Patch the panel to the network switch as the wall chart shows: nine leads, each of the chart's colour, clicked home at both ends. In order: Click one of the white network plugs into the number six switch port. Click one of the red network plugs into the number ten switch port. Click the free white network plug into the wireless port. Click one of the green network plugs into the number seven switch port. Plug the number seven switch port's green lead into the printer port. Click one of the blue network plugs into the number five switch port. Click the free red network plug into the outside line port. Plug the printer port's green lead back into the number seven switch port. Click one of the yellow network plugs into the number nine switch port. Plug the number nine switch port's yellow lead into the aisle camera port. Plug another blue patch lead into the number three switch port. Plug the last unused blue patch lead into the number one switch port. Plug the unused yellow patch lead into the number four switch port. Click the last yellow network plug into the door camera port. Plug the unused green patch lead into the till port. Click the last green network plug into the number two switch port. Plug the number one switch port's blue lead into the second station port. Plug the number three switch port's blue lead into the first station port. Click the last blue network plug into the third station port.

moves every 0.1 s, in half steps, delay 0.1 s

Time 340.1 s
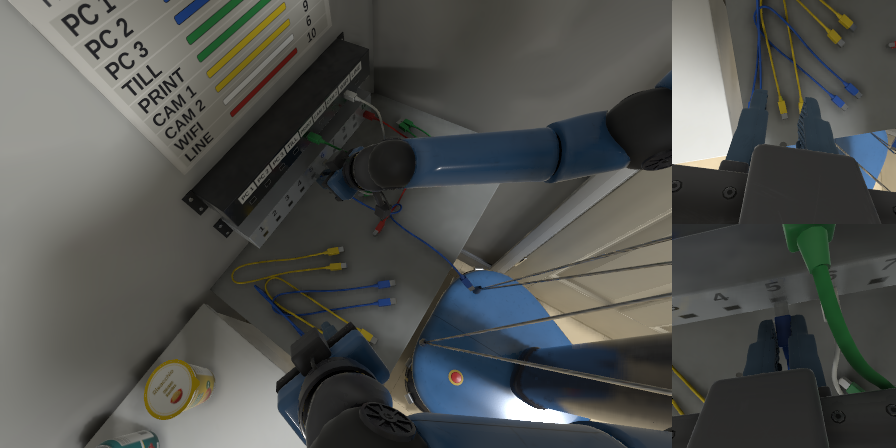C563 R474638345443572540558501581013e587584319 L480602259471587539580500560028e568587228

R486498511
hold
R493500508
hold
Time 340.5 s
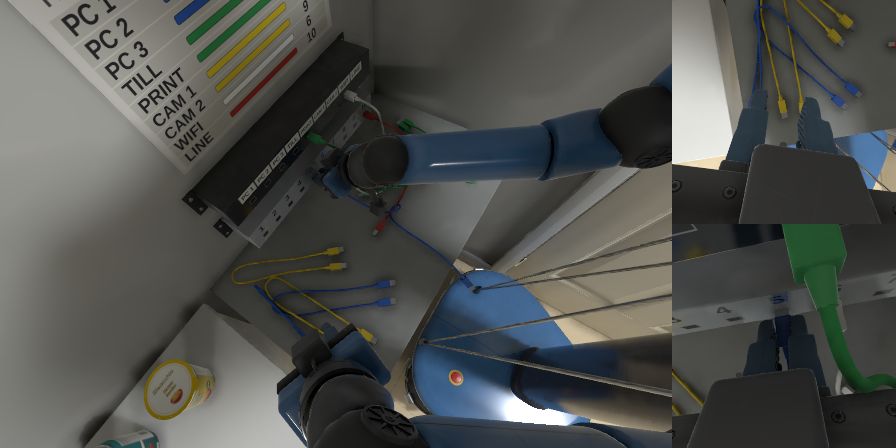C563 R472638346443572540558501581013e584583320 L480602259471587539580500560028e568587228

hold
R490500508
R486500511
R484500512502500500500
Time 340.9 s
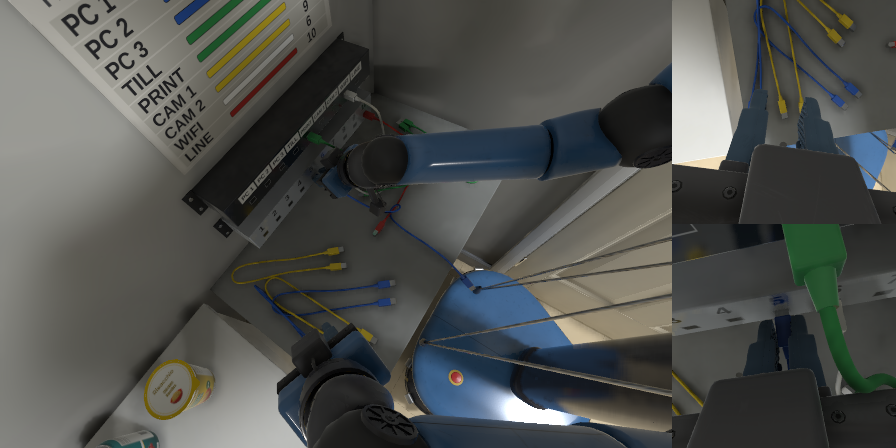C563 R472638346443572540558501581013e584583320 L480602259471587539580500560028e568587228

R483500514
hold
hold
hold
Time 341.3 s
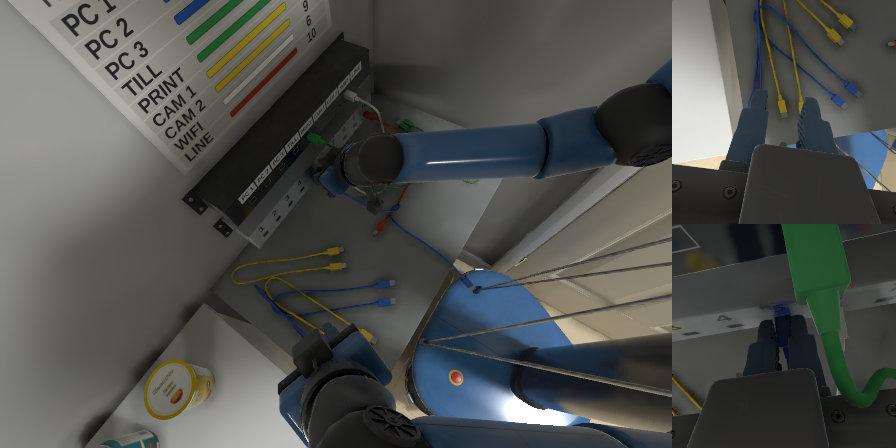C563 R471638347444572540558500581013e583582320 L480602259471587539580500560028e568587228

hold
R495500505
R500500502
R502500500
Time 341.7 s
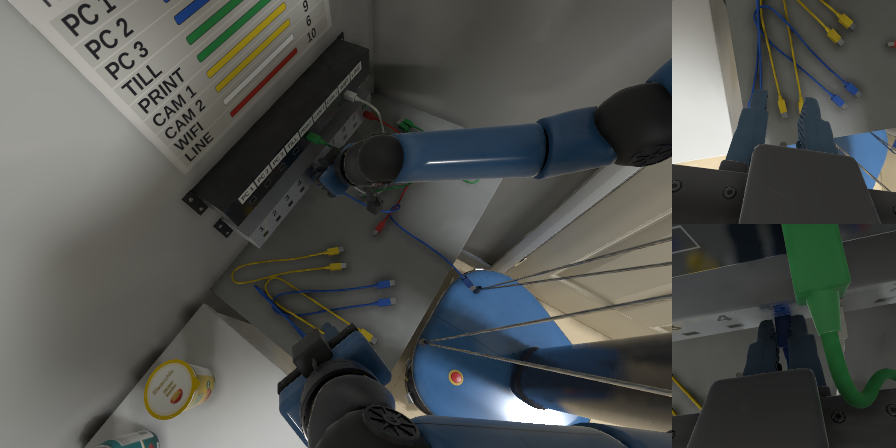C563 R471638347443572540558501581013e583582320 L480602259471587539580500560028e568587228

R503500497
hold
hold
R504500499500500498515
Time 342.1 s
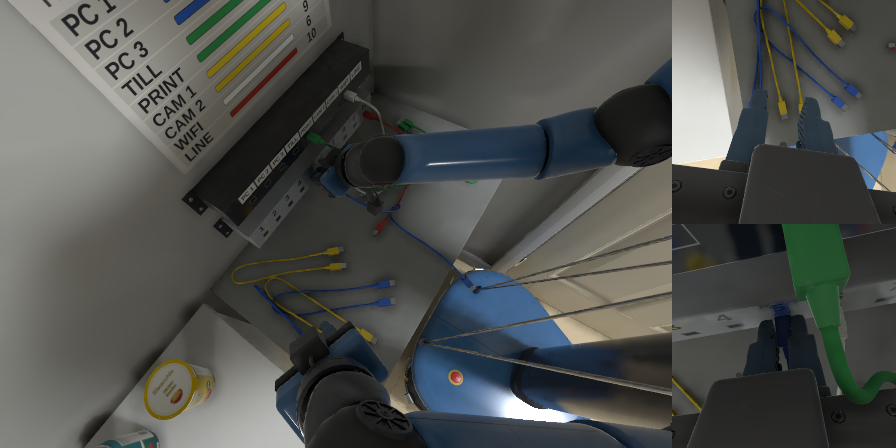C563 R471638347443571540558500581013e584583320 L480602259471587539580500560028e568587228

hold
hold
hold
R503500497500500500500
hold
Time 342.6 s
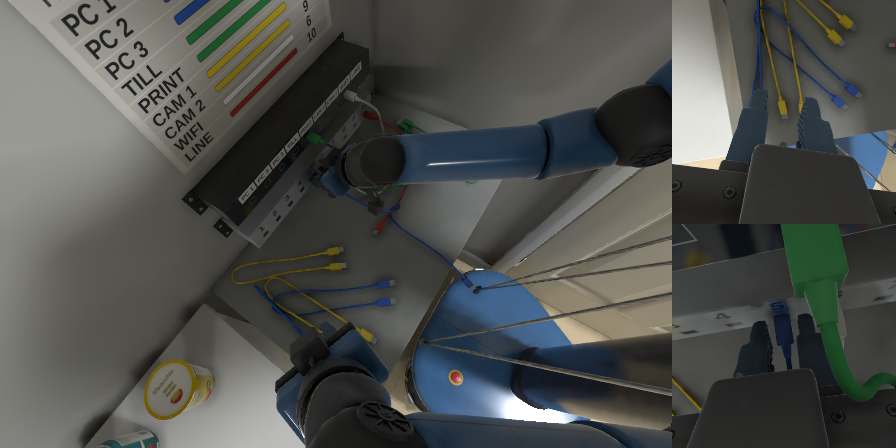C563 R472638347443572540558500581028e584583320 L480602259471587539580500560028e568587228

R502498498
R509486494
R519472486
R534456476
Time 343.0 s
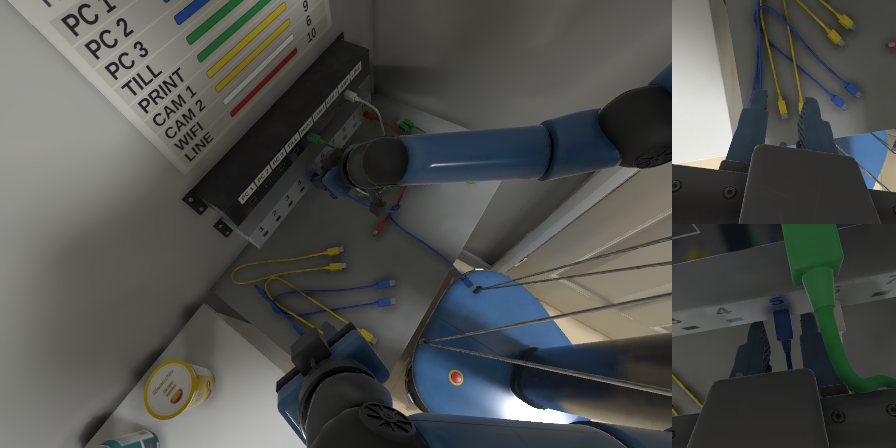C563 R473636346443572540558500581028e587584319 L480602259471587539580500560028e568587228

R546444467
R558428459
R568418454
R575418461501500496500
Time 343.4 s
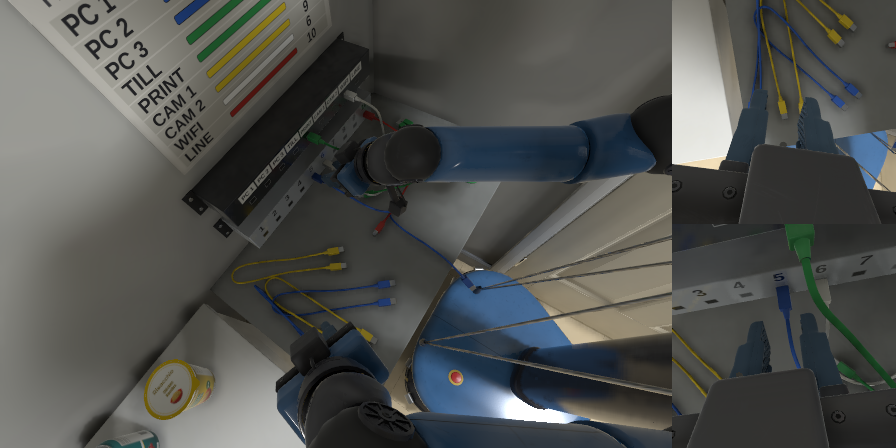C563 R483624339443572540558500581028e596586318 L480602259471587539580500560028e568587228

R583426476500502490500
R594448510496500482500
R606470542492498475500
R609482560491494475500
